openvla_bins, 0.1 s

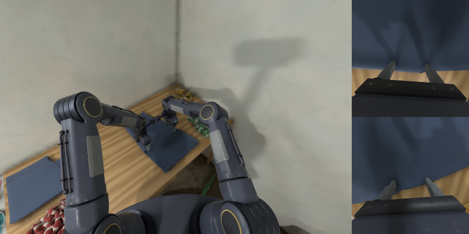R -40 64 951, -1 65 76, -66 -57 49, 80. L -195 168 861, 0 65 76, 66 57 -49, 80. Base. Head -6 49. Camera 1597, 1 -65 -76

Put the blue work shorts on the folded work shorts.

127 131 131 128 128 128 186 128 130 131 128 128 128 185 128 128 128 128 128
